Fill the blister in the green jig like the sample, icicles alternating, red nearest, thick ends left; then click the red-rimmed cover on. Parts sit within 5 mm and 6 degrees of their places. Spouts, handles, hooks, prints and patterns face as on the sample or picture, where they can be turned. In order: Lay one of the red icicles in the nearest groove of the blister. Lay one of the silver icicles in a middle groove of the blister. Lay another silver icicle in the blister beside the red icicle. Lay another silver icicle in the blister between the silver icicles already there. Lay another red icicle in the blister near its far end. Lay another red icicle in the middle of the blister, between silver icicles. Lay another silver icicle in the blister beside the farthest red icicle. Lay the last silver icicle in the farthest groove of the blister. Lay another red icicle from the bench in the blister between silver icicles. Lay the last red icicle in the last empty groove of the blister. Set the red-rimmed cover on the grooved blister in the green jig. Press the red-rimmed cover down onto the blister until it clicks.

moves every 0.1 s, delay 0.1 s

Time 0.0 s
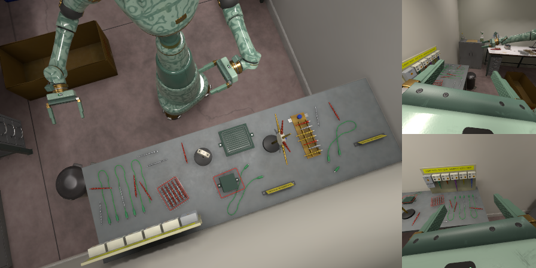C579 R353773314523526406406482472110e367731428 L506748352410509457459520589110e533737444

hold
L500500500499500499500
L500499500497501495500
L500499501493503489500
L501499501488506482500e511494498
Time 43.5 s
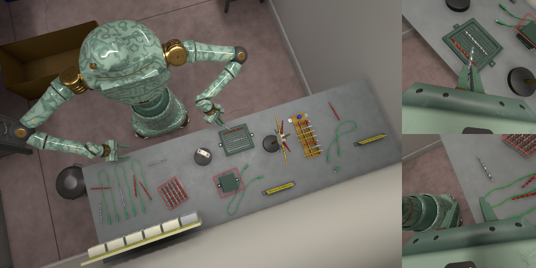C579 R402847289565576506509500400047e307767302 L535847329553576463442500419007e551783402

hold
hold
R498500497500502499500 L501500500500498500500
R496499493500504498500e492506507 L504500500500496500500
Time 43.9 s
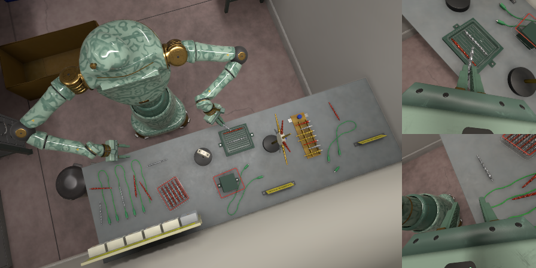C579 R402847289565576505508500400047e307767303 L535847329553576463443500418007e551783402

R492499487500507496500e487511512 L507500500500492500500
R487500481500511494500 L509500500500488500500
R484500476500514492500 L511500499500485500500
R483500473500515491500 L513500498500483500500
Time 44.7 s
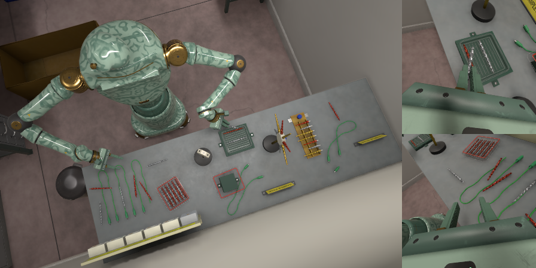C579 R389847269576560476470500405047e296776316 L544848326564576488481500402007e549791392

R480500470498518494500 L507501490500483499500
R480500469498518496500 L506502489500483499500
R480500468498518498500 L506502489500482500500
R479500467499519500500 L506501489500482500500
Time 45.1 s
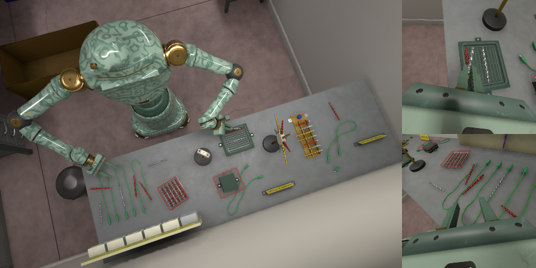C579 R381847258572555458449501414047e295777318 L547849323566575502503500400007e547795384

R479499466500519500500 L505501490500484499500
R477500466500519501500 L504502491500487499500
R478501468500519501500e508494490 L503501494500491499500
R479500467501519502500e508496490 L502500497500494500500
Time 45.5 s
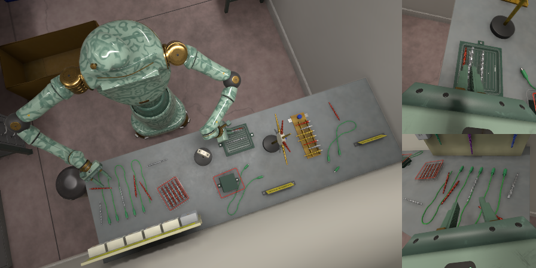C579 R370847242556555438425500433047e298771312 L549850318565574518526500403007e543797373

R481501469504518503500e510494488
R481501470505518504500e513491485
R481500470506517504500e515489484
R480501471508517504500e517489484 L500499500
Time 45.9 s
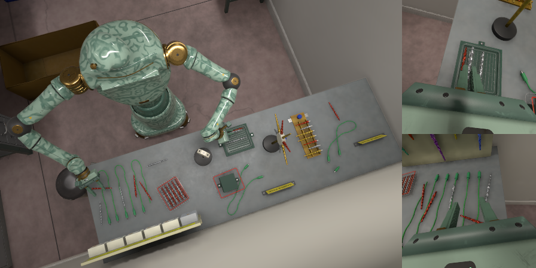C579 R362848230536561430411500454047e303768307 L549850318564574519528500404007e543797373

R481501471509517504500e519490483
R482501471508517503500e520492483
R483501474507516503500e520493484
R485500478506514502500e518494487
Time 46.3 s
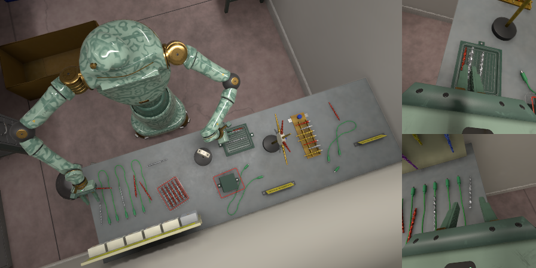C579 R354849218517571431403500476047e311764300 L549850317564574519528500404007e543797373

R490499485505510501500e513497491
R494500491503506501500e508499495
R497500496e504500497
R499499499501501500500e501500499
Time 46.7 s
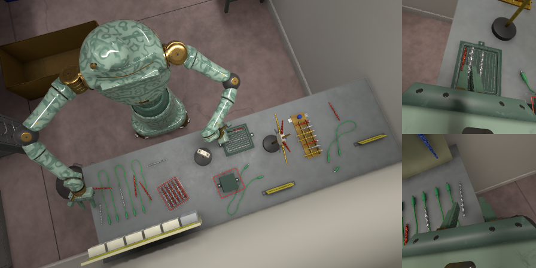C579 R351849213509574434401500486047e315763297 L549850317564574519528500404007e543797373

Re500500500
hold
hold
R502503498500500500482 L502503501
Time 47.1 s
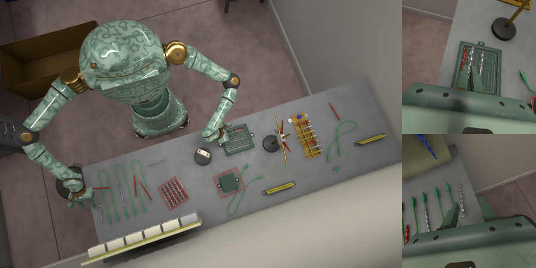C579 R351849213509575434401500486047e315763297 L549849318564574519528500404007e543797373

R505505495 L504506502500499500500
R510510490499501500500e511513493 L507512504
R513513485e514521492 L509516504500499499500
R515519483e519526490 L511519505500499499500
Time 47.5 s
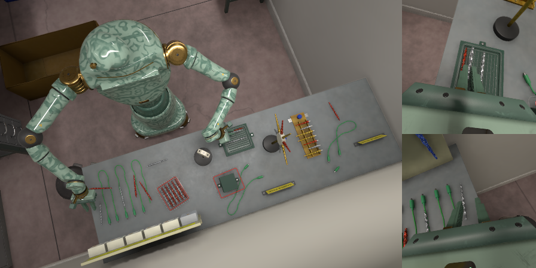C579 R354853209508574433401500487029e319768294 L552854319564574520530500404007e542799374

R516522482e522527491 L510517504499499500500
R513524487e522525492 L507514504
R509522491500501499500e519520495 L503509502
R504517496 L500505501500500500500
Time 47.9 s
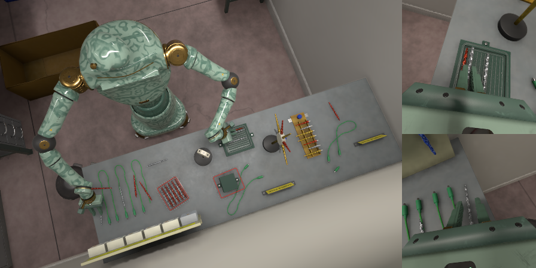C579 R359862203508574434401500488029e328778290 L555860320564574520530500405007e542801375

R501514499 L500503500
R500508500
R500504500
hold
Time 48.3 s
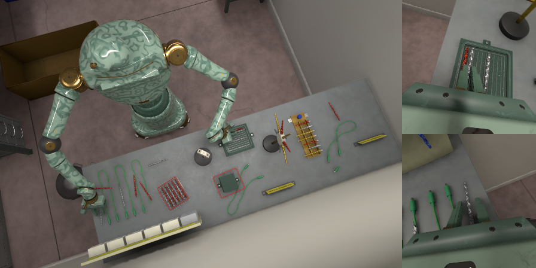C579 R359865202508574433401500488029e330781290 L555861320564574520530500405007e541801375

hold
R500503500500500500478 L499499500500500500508
hold
hold
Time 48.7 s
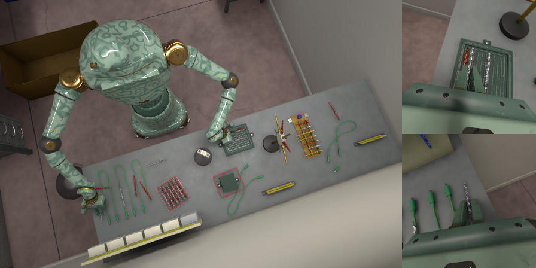C579 R360865202508574433401500488007e330781290 L555861320564574520530500405015e541801375

L500500499
hold
hold
hold
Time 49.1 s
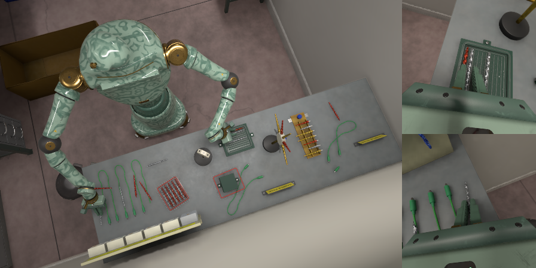C579 R359865202508574433401500488007e330781290 L555861320564574520530500405015e541801375

hold
hold
L500500499
hold
L500500499
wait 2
R500501500 L500497499
R500497500 L500494500
R500491500 L499490501
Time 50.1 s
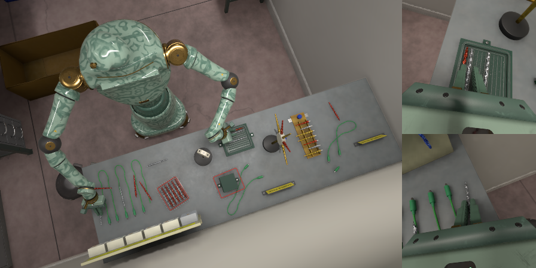C579 R360865202508574433401500488007e330781290 L555860320564574520530500405015e542801375

R500483503500501500500 L498487502500502500500
R500477511500503500500 L497485503500505500500
R500474519500506500500 L495486505500509500531
R500474530500511500500 L492489506500513500500
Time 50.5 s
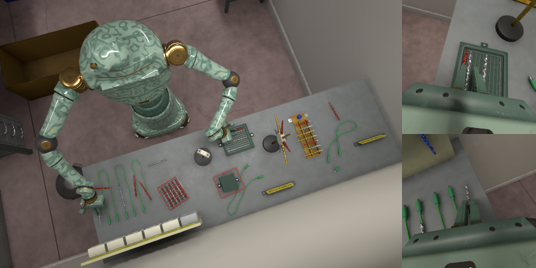C579 R360858205506574433400500491007e324775292 L554855320565574517526500403016e544798378

R500475540499514500500 L490492508500515500500
R500480548499516500500 L490493509500517501500
R501484551499517500500 L490493509500518501500
R501491555499518500500e492497505 L489493508500518500500
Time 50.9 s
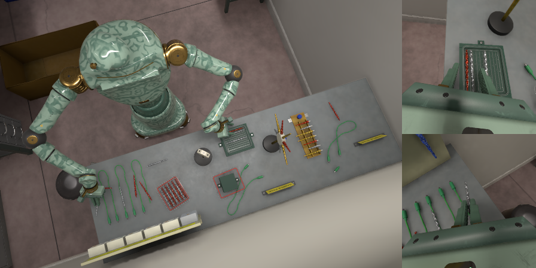C579 R360850219495573432400500508007e316773296 L550852323566575504506500400046e546796384

R501496556499518500500e497500502 L489494508501518500500
R500499557499518500500e502503499 L489494509501518500500
R500500557500518500500 L489494509500517501500
R501500552500517500500 L490494508500516501500
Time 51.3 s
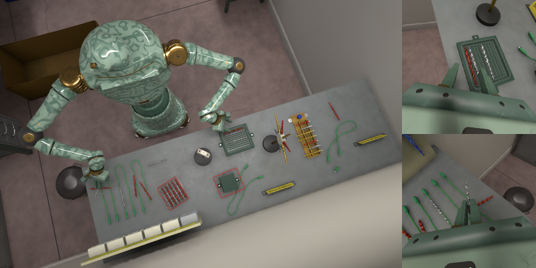C579 R361847242478572435405501532007e314772298 L546849327565575487480500402046e549791393

R501500544500514500500 L491495506500513501500
R501500532500510501500 L494497504500510500500
R500500521500507501500 L496497503500506500500
R500500510 L498499502500503500500
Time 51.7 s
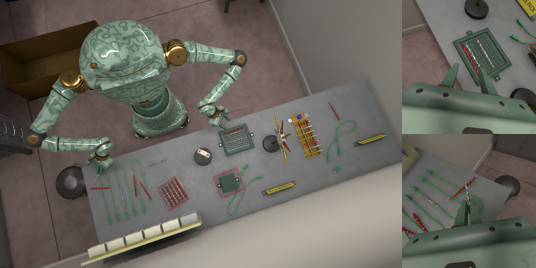C579 R362847261465572440414500551007e317775296 L542847329560576474460500408046e550785400

hold
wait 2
R500500501
hold
L500499501
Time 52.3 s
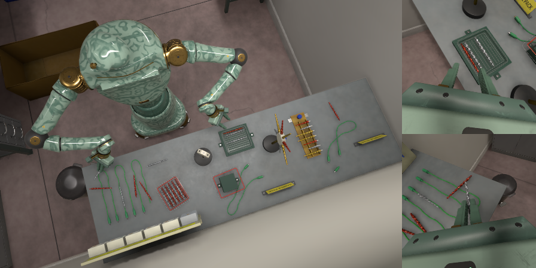C579 R362847263463572441415500553007e318776295 L542847330560576473459500409046e551785400

hold
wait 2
B500501500
B500504500
B500509500
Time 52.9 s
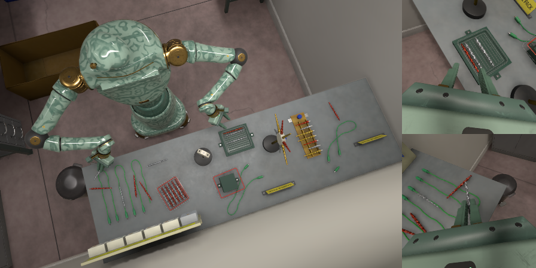C579 R362847263463572441415500553007e318776296 L542847330560576473459500409046e551785401

B500514500
B500519500
B500524501
B500528501
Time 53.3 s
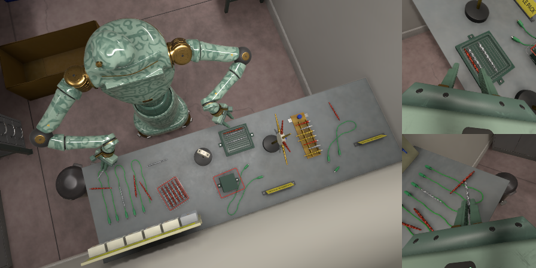C579 R370847265463572441415500553007e326776298 L549847332560576473459500409046e558785403

B500532501
B500537500
B499541500
B499544500
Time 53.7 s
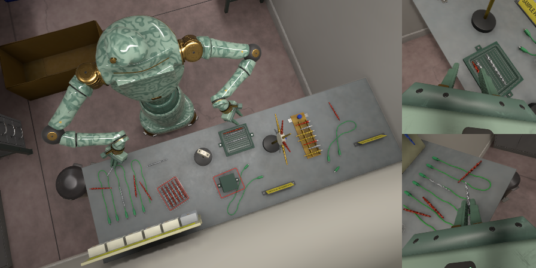C579 R384847270463572441415500553007e340776302 L564847337560576473459500409046e573785407

B500548501
B500551501
B500554501
B500557501
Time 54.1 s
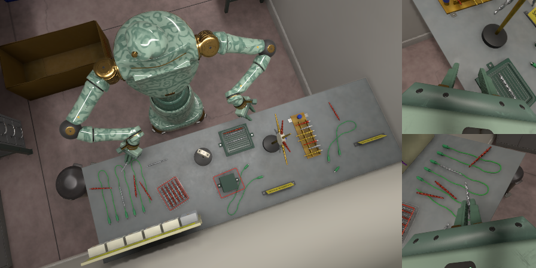C579 R402847275464572441415500552007e355776306 L581847342560576473459500409046e587785412

B500559501
B499560501
B499562501
B499563501
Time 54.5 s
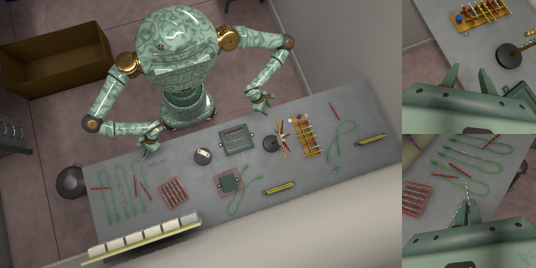C579 R429847283464572441415500552007e385776315 L609847351560576474460500408046e617785422

B500564501
B500564501
B500565501
B499564501
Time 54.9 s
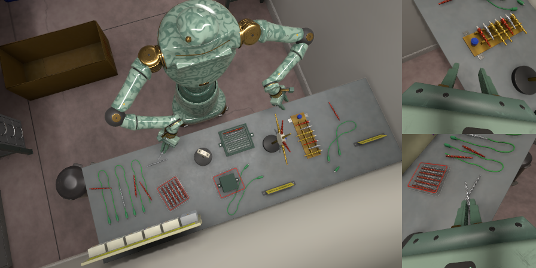C579 R452847290464572441415500552007e405776321 L631847359560576474460500408046e636785428

B499563501
B500563501
B500561501
B500560501
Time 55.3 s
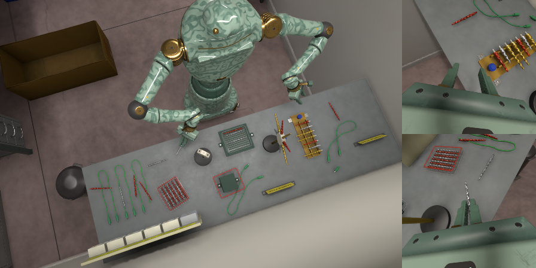C579 R481847299464572440414500552007e437776331 L660847368560576474460500408046e668785439

B500557501
B500555501
B499551501
B499548500
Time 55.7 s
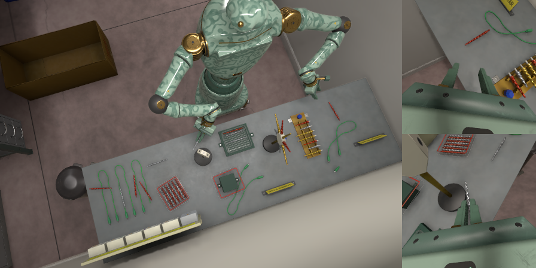C579 R504847306464572440414500551007e459776338 L682847376560576474460500408046e690785446

B500545500
B500541501
B500538501
B500534501
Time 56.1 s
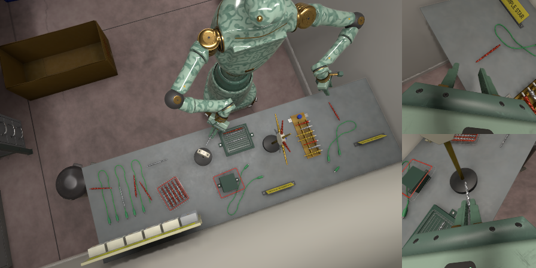C579 R519847311464572440414500551007e472776342 L697847381560576474461500408046e703785451

B500529500
B500524500
L499499500 B500520500
B500515501
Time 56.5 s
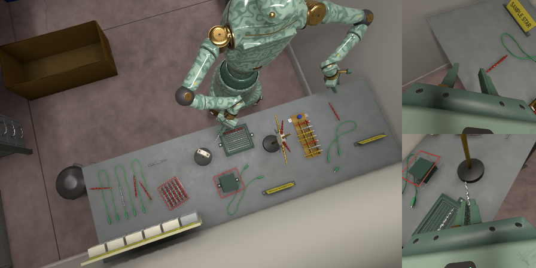C579 R530847315464572440414500551007e484776346 L708847384560576474461500408046e715785455

B500510501
B500505500
hold
hold
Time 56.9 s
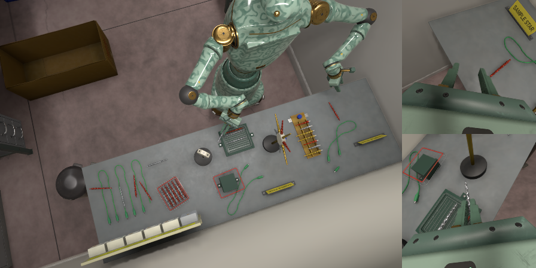C579 R534847316464572440414500551007e489776347 L712847386560576474461500408046e719785457

hold
hold
R502500500500502500500 L498500498500502500500
R505500500500505500500 L496500495500504500500
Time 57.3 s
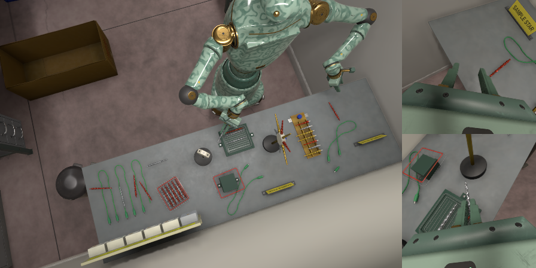C579 R534847316464572441415500552007e489776347 L712847385560576474460500408046e719785456

R509501500500509500500 L494501491500508500500
R513501500501512499500 L494501486500511500500
R517502500501515499500 L496501482500514500500
R520502499501518499500 L498500478500516500500
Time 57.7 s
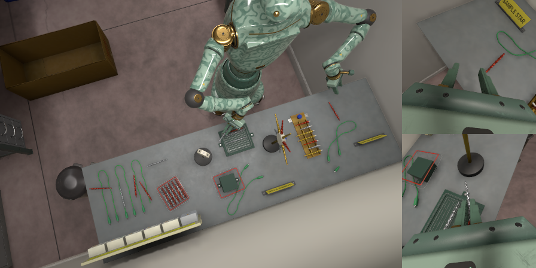C579 R539848315455573448424500565007e499776342 L709848380555576465447500415046e719785456

R521502499501519499500 L500500476499518499500
R521501500501519499500 L502500475499518499500
R520501500500519499500 L503500475499517500500
R520501500500519499500 L503500475499517500500
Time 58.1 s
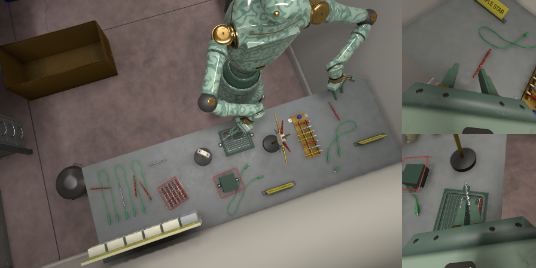C579 R546849315445574461443500582007e511776338 L710848371547575454429500429046e719785456

R519502500501517499500 L503500475499517500500
R516501501501514499500 L503500476499517500500
R511501501500510499500 L503499478499516500500
R507500500500506500500 L502499481499514499500
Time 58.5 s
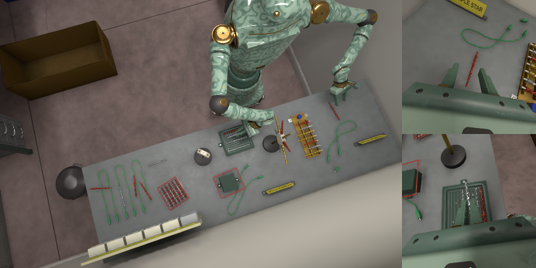C579 R554850315437574476464500593007e526775336 L711849359533575442413500450046e720784454

R503500500500503500500 L501499486499510499500
L501500492500506500500
hold
hold
